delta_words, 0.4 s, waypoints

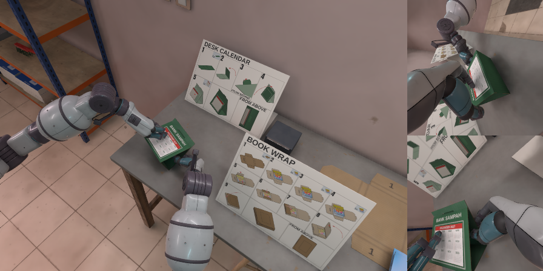R -75 920 586, -73 38 57, 66 63 42, 0, tips 22 50 153, 31 69 155, 6 65 154. L -158 852 685, 43 75 51, -72 -6 69, 39, tips 21 -16 153, 21 -97 154, 9 -54 93. Base. Camera 958, 3 79 61, 100 -3 0

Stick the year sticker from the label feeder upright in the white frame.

R up 1 tipaway 1 tipright 1t499514494i499486494m500496498 L right 25 near 35 tipnear 1 open 1t500500500i501497500m500500500 B500500500
